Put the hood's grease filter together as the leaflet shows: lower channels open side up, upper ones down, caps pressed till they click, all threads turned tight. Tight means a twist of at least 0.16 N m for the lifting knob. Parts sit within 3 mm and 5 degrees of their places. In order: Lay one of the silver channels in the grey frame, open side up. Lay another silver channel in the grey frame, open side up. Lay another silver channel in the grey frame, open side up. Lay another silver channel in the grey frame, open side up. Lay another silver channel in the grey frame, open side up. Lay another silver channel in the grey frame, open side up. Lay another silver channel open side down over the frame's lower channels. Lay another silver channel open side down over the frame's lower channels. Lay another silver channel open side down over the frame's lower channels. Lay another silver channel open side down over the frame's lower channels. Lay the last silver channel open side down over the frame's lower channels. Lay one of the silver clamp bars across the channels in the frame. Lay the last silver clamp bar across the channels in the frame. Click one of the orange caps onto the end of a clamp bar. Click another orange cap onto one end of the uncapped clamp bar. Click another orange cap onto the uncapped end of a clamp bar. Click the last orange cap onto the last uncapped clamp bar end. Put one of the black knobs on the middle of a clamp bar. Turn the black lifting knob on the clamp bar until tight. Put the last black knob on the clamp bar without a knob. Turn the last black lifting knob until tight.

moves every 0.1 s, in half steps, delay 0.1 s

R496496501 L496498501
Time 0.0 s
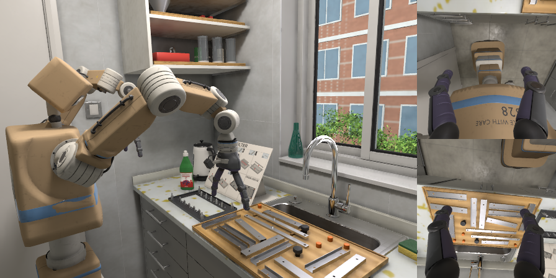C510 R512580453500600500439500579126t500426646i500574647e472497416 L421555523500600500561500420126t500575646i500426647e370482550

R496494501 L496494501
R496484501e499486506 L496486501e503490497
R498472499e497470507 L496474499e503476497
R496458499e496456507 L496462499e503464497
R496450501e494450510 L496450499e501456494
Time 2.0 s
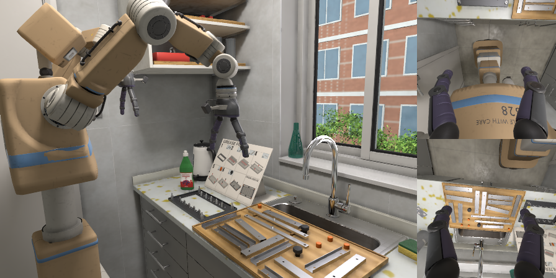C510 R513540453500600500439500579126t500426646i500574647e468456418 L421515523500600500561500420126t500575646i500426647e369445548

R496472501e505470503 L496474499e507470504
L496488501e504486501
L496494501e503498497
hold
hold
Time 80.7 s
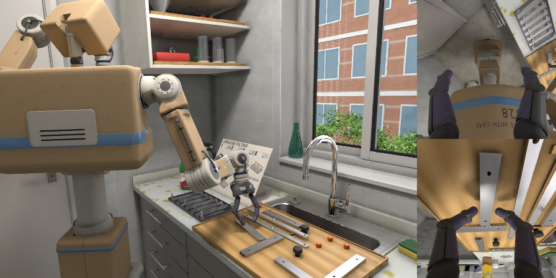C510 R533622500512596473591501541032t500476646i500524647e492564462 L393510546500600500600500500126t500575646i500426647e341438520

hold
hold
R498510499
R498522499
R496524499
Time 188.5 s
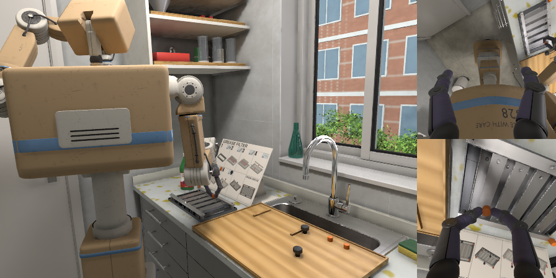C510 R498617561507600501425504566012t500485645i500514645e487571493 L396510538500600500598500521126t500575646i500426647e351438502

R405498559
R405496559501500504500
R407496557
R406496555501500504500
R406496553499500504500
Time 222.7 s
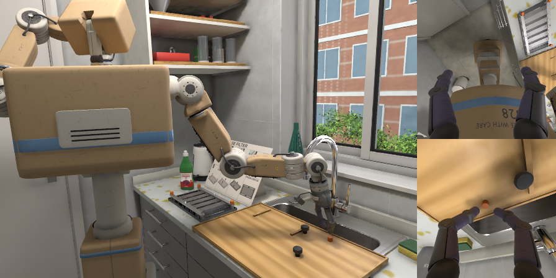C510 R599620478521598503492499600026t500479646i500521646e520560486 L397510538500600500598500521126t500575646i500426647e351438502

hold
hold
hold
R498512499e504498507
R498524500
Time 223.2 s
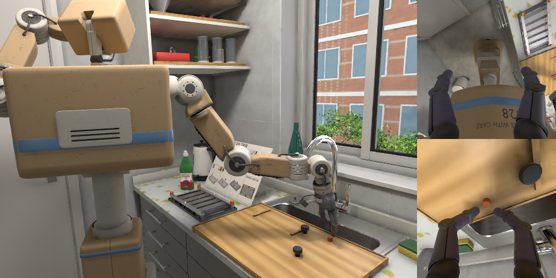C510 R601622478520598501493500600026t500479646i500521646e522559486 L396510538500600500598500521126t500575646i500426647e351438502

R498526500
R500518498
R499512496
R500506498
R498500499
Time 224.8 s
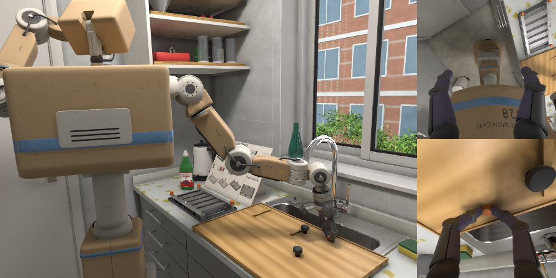C510 R601628478520598501493500600013t500486646i500515646e523558486 L396510538500600500598500521126t500575646i500426647e351438502

R498478499
R491460498t500514494
R467448500501496498500
R439446502499492496500
R414460518495490497500
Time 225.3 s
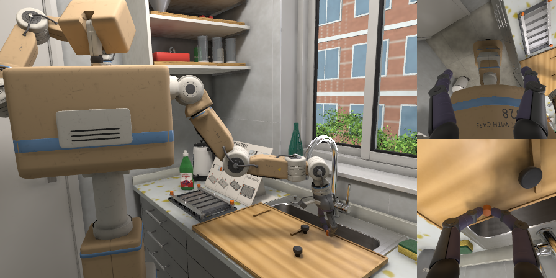C510 R599622478521598502492500600012t500486645i500515646e519560487 L397510538500600500598500521126t500575646i500426647e351438502

R400478536491488498500
R400494554487488499500
R406498565485490499500
R408498571485492499500
R406498573486490501500
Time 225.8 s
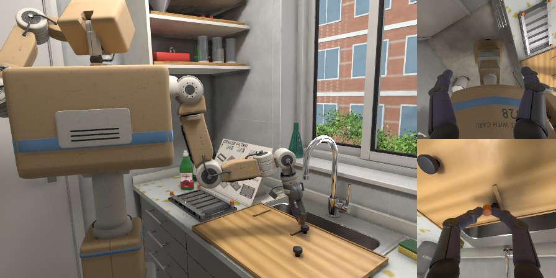C510 R576616489524597494483510598012t500486645i500515646e495570484 L396510538500600500598500521126t500575646i500426647e351438502

R402498572486490503500
R403498568488490503500
R402498564493488504500
R399498561497486505500
R396498555501486504500
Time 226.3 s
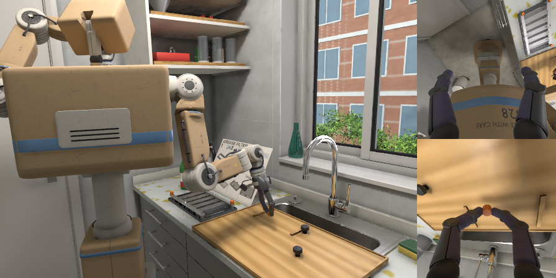C510 R552616507525596485475522594012t500486645i500515646e490567467 L396510538500600500598500521126t500575646i500426647e351438502

R393500550503486505500
R392500546506484507500e503494485
R390500547508484506500e505496488
R391500544510484506500
R393500542510484506500
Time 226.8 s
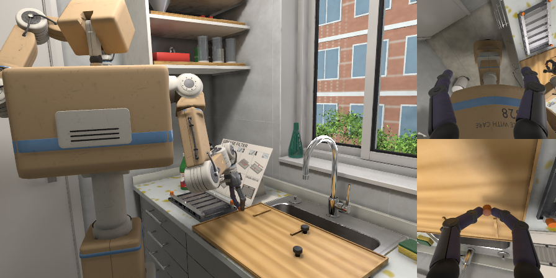C510 R525616520524597490462519591012t500486645i500515646e493564461 L396510538500600500598500521126t500575646i500426647e351438502

R389500543512482507500
R392500538512484507500
R396500531514486509500
R407502522516486508500
R429506511514490507500
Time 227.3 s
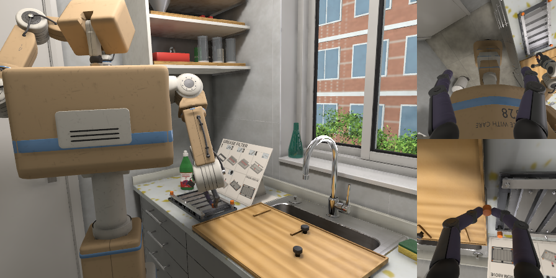C510 R498617531521598503449508586012t500486645i500515646e498564463 L396510538500600500598500521126t500575646i500426647e351438502

R449508502510492506500
R473506498
R489502496
hold
hold
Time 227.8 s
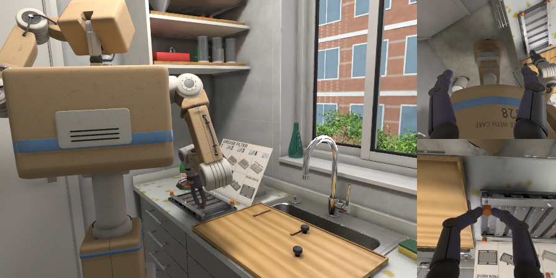C510 R487618533517598511444500583012t500486645i500515646e502564464 L396510538500600500598500521126t500575646i500426647e351438502

hold
R501502496
R501506496
R501510496
R499510496
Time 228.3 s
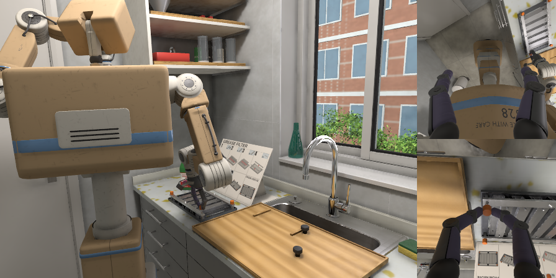C510 R487619533517598511444500583012t500486645i500515646e502563463 L396510538500600500598500521126t500575646i500426647e351438502

R499510496
R500508498
R500508498
R498510499
R498510499
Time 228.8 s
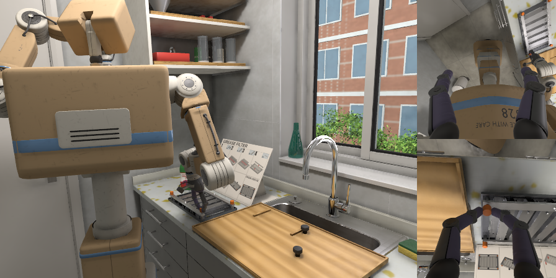C510 R487622532517598511444500583012t500486645i500515646e504563464 L396510538500600500598500521126t500575646i500426647e351438502

R500508498
hold
hold
R498496499
hold
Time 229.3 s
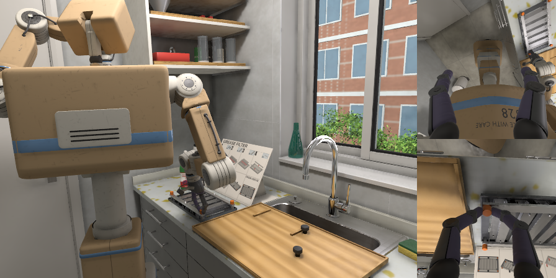C510 R487624532517598511444500583012t500487645i500515646e505563464 L396510538500600500598500521126t500575646i500426647e351438502

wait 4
Rt500507497i500490496
Rt500501500i500499500
Rt500498500i500502500
Rt500496500i500504500
Rt500496500i500504500
Rt500497500
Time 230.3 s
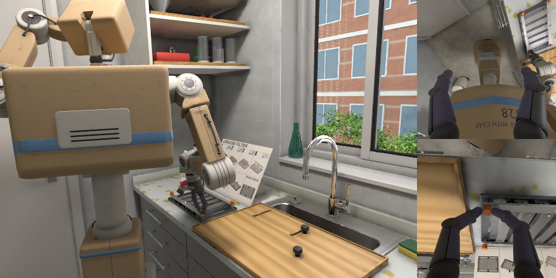C510 R487624532517598511444500583017t500484646i500517646e505563464 L396510538500600500598500521126t500575646i500426647e351438502

Rt500497500
R499498496t500497500
R497488497
R496470499i500501500
R496468499
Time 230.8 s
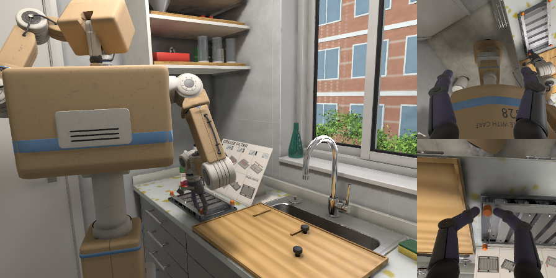C510 R487624532517598511444500583025t500479646i500520646e505563464 L396510538500600500598500521126t500575646i500426647e351438502

R498482499
hold
hold
Rt500504500i500496500
hold
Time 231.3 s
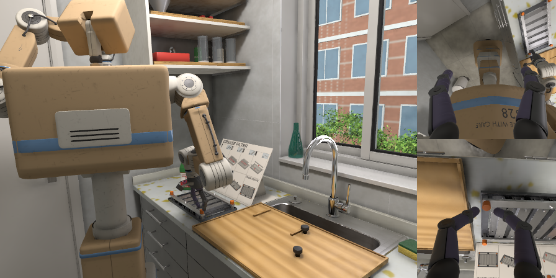C510 R487620533517598511444500583026t500479646i500521646e503563464 L396510538500600500598500521126t500575646i500426647e351438502

Rt500504500
Rt500504500i500496500
Rt500504500i500496500
Rt500504500
Rt500504500i500496500
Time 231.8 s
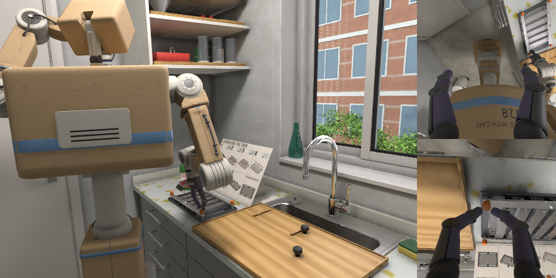C510 R487620533517598511444500583013t500486646i500515646e503563464 L396510538500600500598500521126t500575646i500426647e351438502

Rt500504500i500496500
Rt500504500
Rt500504500i500496500
Rt500504500i500496500
Rt500504500i500496500
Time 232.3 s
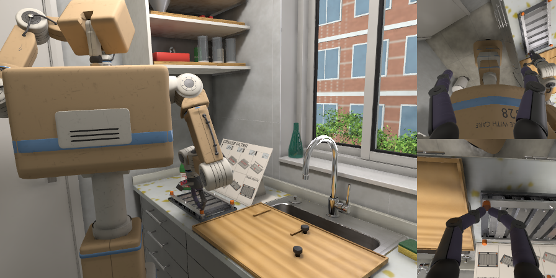C510 R487620533517598511444500583002t500492646i500510646e503563464 L396510538500600500598500521126t500575646i500426647e351438502

Ri500496500
R500500498i500496500
R500502498t500503499i500495498
R498502499t500505498i500494497
R500504498t500504499i500495498
Rt500511495i500485493
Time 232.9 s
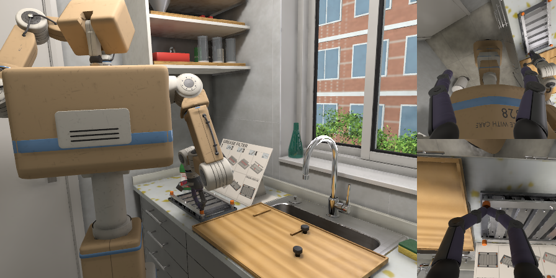C510 R487620533517598511444500583000t500494646i500507646e503563464 L396510538500600500598500521126t500575646i500426647e351438502

R500506498t500518490i500475485
Rt500521488i500470482
R498508499i500471482
R498508500
R498510500
R498512500
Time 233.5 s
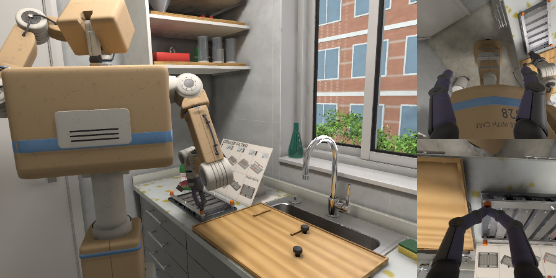C510 R487620532517598511444501583000t500496645i500506646e503563464 L396510538500600500598500521126t500575646i500426647e352438502

R498514500
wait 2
R498506500t500517490i500475485
R496498501t500507496i500487493
R496496501t500488500i500509500
R498496499t500483501i500516501
hold
